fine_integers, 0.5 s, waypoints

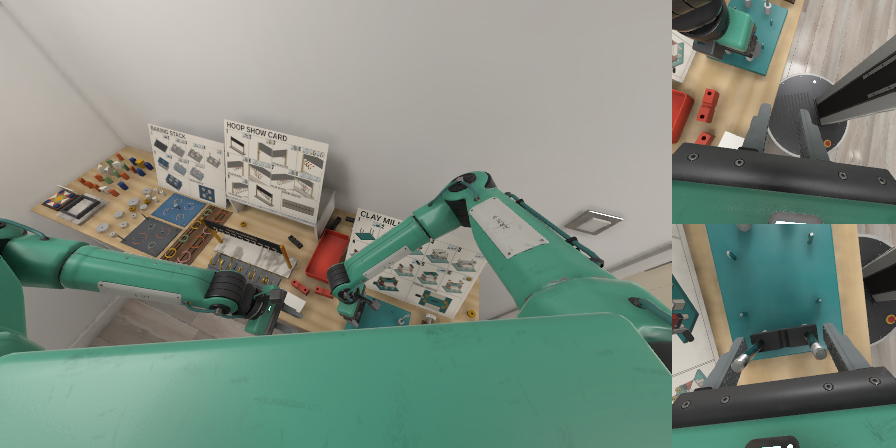R 322 -94 57, -15 -30 -94, -90 44 0, 85. L 263 96 202, -18 -60 -78, -95 30 -1, 30. Base. Camera 128 -3 839, 58 -4 -82, -6 -100 0
32188,-9436,5720,15013,-24123,2538,8472,26287,9618,20193,15034,-20539,5380,2987,0,0,0

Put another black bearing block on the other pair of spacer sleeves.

32739,-8972,15160,14033,-24671,2353,8473,26273,9622,20197,15033,-20535,5384,2987,-1,-1,0
